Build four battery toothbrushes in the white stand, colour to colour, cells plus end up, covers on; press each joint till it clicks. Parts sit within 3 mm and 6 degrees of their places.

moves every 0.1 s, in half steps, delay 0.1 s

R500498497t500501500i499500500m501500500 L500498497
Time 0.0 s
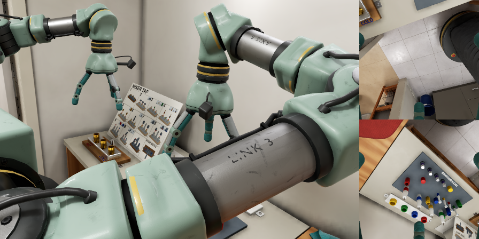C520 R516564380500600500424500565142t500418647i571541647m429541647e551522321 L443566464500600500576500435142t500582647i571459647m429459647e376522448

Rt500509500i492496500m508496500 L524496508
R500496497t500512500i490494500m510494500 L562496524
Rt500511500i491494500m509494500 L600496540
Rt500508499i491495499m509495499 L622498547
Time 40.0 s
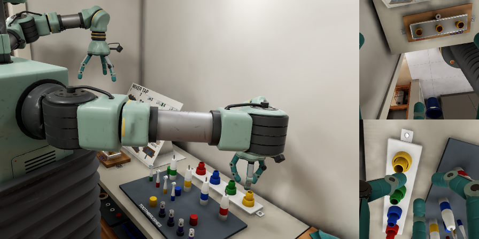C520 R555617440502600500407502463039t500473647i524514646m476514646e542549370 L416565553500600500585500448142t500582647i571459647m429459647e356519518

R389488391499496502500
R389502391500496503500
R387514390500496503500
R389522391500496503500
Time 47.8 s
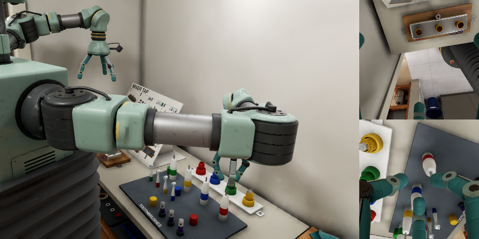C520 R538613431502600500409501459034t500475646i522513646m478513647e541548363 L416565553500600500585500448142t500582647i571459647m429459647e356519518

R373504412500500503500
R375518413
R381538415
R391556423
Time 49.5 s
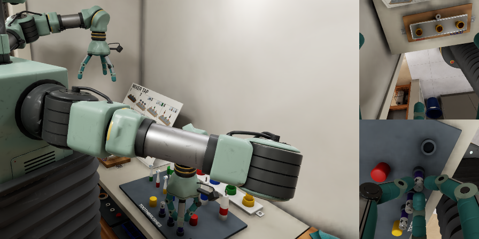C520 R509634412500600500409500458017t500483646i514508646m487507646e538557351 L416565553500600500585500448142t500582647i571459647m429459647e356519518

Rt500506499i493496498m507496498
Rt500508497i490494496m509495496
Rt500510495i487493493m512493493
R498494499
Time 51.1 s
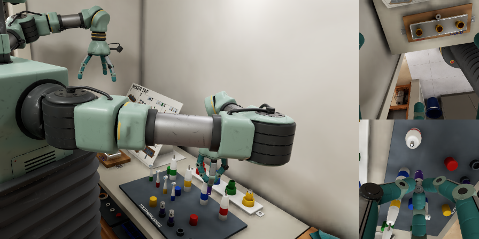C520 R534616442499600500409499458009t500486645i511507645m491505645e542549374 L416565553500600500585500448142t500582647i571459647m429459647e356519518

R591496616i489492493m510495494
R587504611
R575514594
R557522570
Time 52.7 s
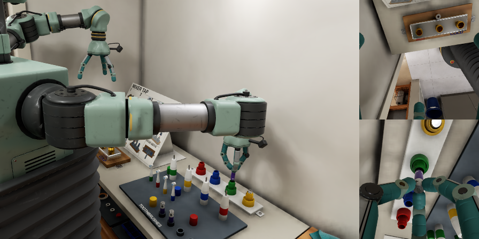C520 R555622468503600499409502458009t500486645i511506645m491505645e539551400 L416565553500600500585500448142t500582647i571459647m429459647e356519518

R497524498
R497532498
R497538498
R498540499
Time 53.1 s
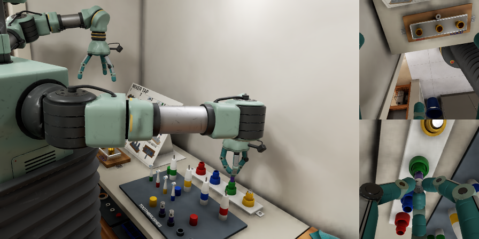C520 R555628468503600498409502458009t500486645i511506645m491505645e538554400 L416565553500600500585500448142t500582647i571459647m429459647e356519518

R498532499
R498524499
hold
hold
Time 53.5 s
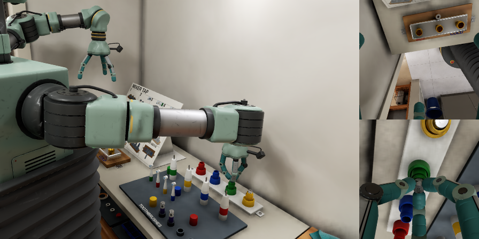C520 R555632468503600498409502458009t500486645i511506645m491505645e538556401 L416565553500600500585500448142t500582647i571459647m429459647e356519518

Ri489491493m510495495
hold
hold
Rt500504498i494496496m505498497
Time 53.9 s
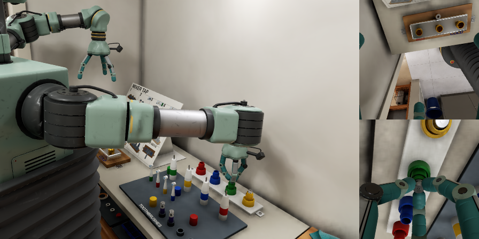C520 R555632468503600499409502458009t500486646i511506645m491505645e538557401 L416565553500600500585500448142t500582647i571459647m429459647e356519518

R497496498t500501500i500501500m500500499
Rt500499500i501501500m499501500
R497490498t500497500i502501500m498501500
R494468495t500496500i503501500m497502500
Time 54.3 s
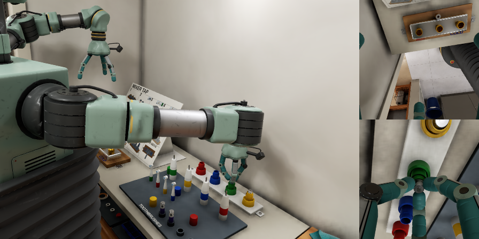C520 R555631468503600499409502458013t500484646i513508646m489506645e538556401 L416565553500600500585500448142t500582647i571459647m429459647e356519518

R488442489t500492500i508504500m491505500
R467420470t500492500i508505500m491505501
R446412449i507504501m492505502
R421422428500500503500t500497501
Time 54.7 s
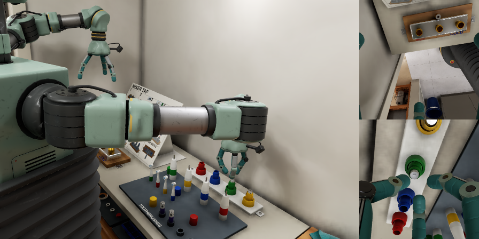C520 R551622465503600499409503458030t500476646i520511646m481511646e540551396 L416565553500600500585500448142t500582647i571459647m429459647e356519518

R408442413m497502501
R397464405
R392484401500500503500
R390498400
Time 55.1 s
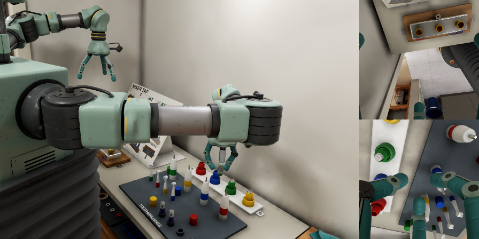C520 R534615449502600500409502458034t500475647i521512647m478513647e542548382 L416565553500600500585500448142t500582647i571459647m429459647e356519518

R390510400500502503500
R392520401
R391528403500500503500
R394538405500500503500
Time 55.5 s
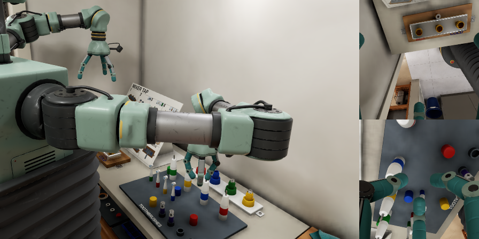C520 R517618434502600500409502458034t500475647i521512647m478513647e542550370 L416565553500600500585500448142t500582647i571459647m429459647e356519518

R399544409e499522462
R415550423500500503500
R434548441
R459536464500500503500
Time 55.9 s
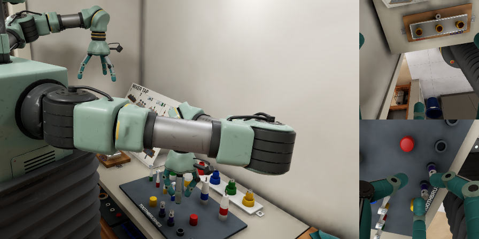C520 R505625424501600500409501458034t500475647i521512647m478513647e541554365 L416565553500600500585500448142t500582647i571459647m429459647e356519518

hold
R490506493
hold
hold
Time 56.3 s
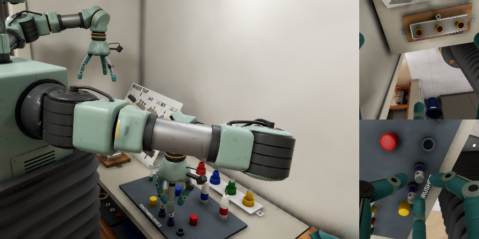C520 R502628422500600500409500458034t500475647i521512647m478513647e541556365 L416565553500600500585500448142t500582647i571459647m429459647e356519518

hold
R498520499t500505500i496498500m504498500
R498540499t500512500i490494500m511494500
R498542499t500504499i496498499m504497499
R498530499t500503500i498499500m502498500
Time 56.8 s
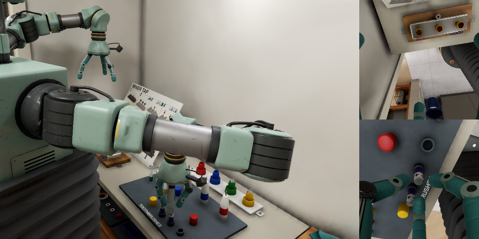C520 R502632422500600500409500458022t500482647i517510647m483510647e541558365 L416565553500600500585500448142t500582647i571459647m429459647e356519518

R500514500500500500500t500502500i498499500m502498500
Rt500507498i494496498m507496498
Rt500503500i498499500m503499500
Rt500502499i498499499m503499499
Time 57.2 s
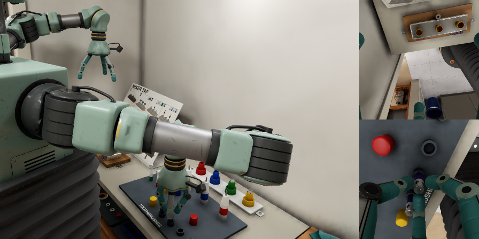C520 R502635422500600500409500458012t500486646i513507646m488507646e541559365 L416565553500600500585500448142t500582647i571459647m429459647e356519518

Rt500505498i494497497m506497497
R498494499t500509496i489494494m511494494
R498472499t500509495i488493493m512493493
R500444503t500508496
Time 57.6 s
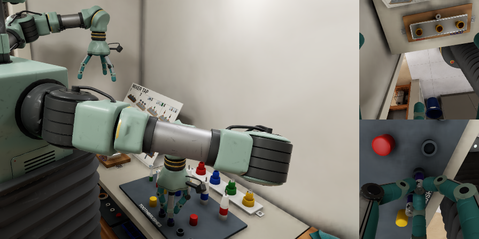C520 R502634422500600500409500458009t500488645i512506645m489506645e541558365 L416565553500600500585500448142t500582647i571459647m429459647e356519518

R510416517i489494494
R521398536
R537400560
R551412581e506456552
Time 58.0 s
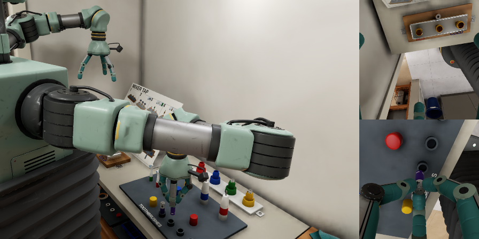C520 R505622425500600500409500458009t500488645i511506645m489506645e542553367 L416565553500600500585500448142t500582647i571459647m429459647e356519518

R561434598e501462568
R567450608
R569468612
R572478614
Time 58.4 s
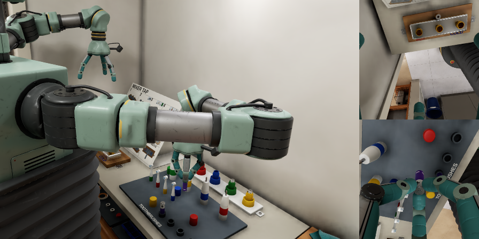C520 R514612440500600500409500458009t500488645i511506645m489506645e542547377 L416565553500600500585500448142t500582647i571459647m429459647e356519518

R572488617
R572496617
R571506616
R572514614
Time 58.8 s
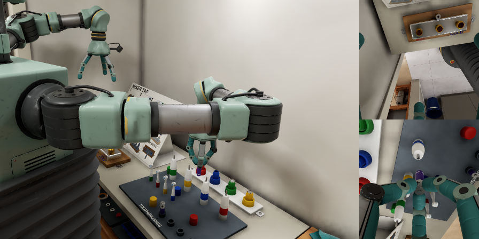C520 R526611459499600500409499458009t500488645i511506645m489506645e541546392 L416565553500600500585500448142t500582647i571459647m429459647e356519518

R572522614
R568530609
R557538590
R542540567
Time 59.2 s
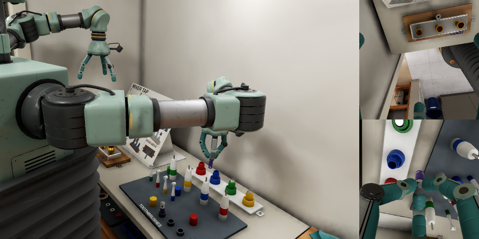C520 R539615478499600500409499458009t500488645i511506645m489506645e536549408 L416565553500600500585500448142t500582647i571459647m429459647e356519518

R526530539
R514516518
hold
hold
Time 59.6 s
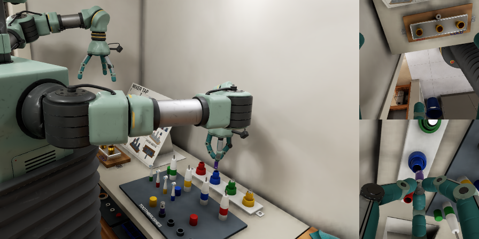C520 R543619483499600500409499458009t500488645i511506645m489506645e534551413 L416565553500600500585500448142t500582647i571459647m429459647e356519518

hold
hold
R498502499
R500506500
R500510500
